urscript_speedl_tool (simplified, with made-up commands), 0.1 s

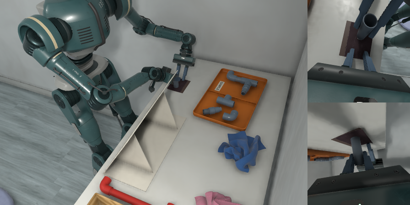R 53 890 1190, 62 57 54, -69 6 72, 26. L 80 929 1241, -25 84 -47, -88 0 47, 28. Base. Camera 1726, -5 66 75, 100 7 0

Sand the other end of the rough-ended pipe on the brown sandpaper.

right: speedl(in_tool([0.014, -0.011, -0.016, 0.00, 0.00, 0.00]), a=5)
right: rq_move(255)
left: speedl(in_tool([0.000, 0.000, 0.000, 0.00, 0.00, 0.00]), a=5)
left: rq_move(191)
set_base([0.000, 0.000, 0.00])
